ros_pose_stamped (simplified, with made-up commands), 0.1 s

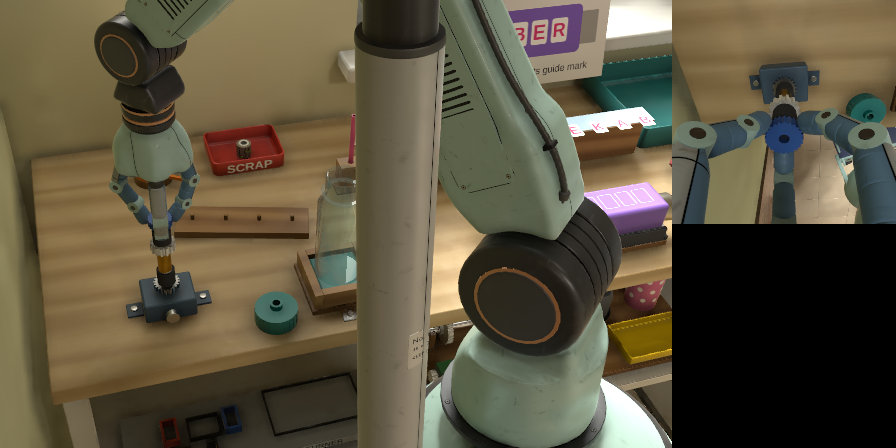R 416 187 157, 1 0 -100, -78 -62 -1, 25, tips 0 -20 146, 17 10 146, -18 10 147. Base. Camera -378 503 889, 60 -45 -66, -56 -83 5
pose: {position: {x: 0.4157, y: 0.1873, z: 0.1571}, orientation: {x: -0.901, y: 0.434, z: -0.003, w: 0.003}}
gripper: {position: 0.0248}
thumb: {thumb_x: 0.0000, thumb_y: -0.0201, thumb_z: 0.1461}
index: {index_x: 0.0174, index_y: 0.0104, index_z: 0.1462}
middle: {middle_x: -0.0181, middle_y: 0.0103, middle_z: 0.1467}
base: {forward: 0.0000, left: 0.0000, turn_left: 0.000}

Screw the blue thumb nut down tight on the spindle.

pose: {position: {x: 0.4157, y: 0.1868, z: 0.1571}, orientation: {x: -0.902, y: 0.431, z: -0.002, w: 0.002}}
gripper: {position: 0.0095}
thumb: {thumb_x: 0.0000, thumb_y: -0.0157, thumb_z: 0.1447}
index: {index_x: 0.0129, index_y: 0.0073, index_z: 0.1437}
middle: {middle_x: -0.0124, middle_y: 0.0065, middle_z: 0.1442}
base: {forward: 0.0000, left: -0.0001, turn_left: 0.000}
